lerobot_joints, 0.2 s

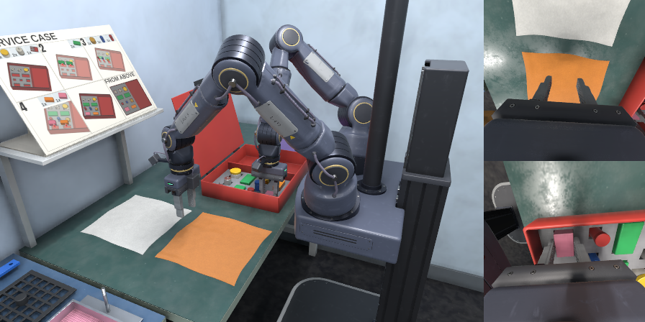R joints -27 54 17 120 -58 35 4, 291 27 34, 0 0 -100, 100 1 0, 35. L joints 24 31 17 105 -40 49 18, 443 297 101, 0 0 -100, 0 -100 0, 50. Torso joints 485. Base. Camera -101 1014 657, 41 -81 -42, -90 -44 -3
{"right_j1.pos": -27.0, "right_j2.pos": 54.3, "right_j3.pos": 16.7, "right_j4.pos": 120.3, "right_j5.pos": -58.3, "right_j6.pos": 34.7, "right_j7.pos": 4.3, "right_grip.pos": 32, "left_j1.pos": 23.9, "left_j2.pos": 31.2, "left_j3.pos": 16.8, "left_j4.pos": 105.3, "left_j5.pos": -39.8, "left_j6.pos": 48.5, "left_j7.pos": 18.2, "left_grip.pos": 45, "t1.pos": 484.5, "forward.pos": 0.0, "left.pos": 0.0, "turn_left.pos": 0.0}

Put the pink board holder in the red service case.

{"right_j1.pos": -27.4, "right_j2.pos": 54.9, "right_j3.pos": 16.1, "right_j4.pos": 120.2, "right_j5.pos": -58.9, "right_j6.pos": 34.1, "right_j7.pos": 4.9, "right_grip.pos": 30, "left_j1.pos": 23.9, "left_j2.pos": 31.2, "left_j3.pos": 16.8, "left_j4.pos": 105.3, "left_j5.pos": -39.8, "left_j6.pos": 48.5, "left_j7.pos": 18.2, "left_grip.pos": 46, "t1.pos": 484.6, "forward.pos": 0.0, "left.pos": -0.2, "turn_left.pos": 0.0}
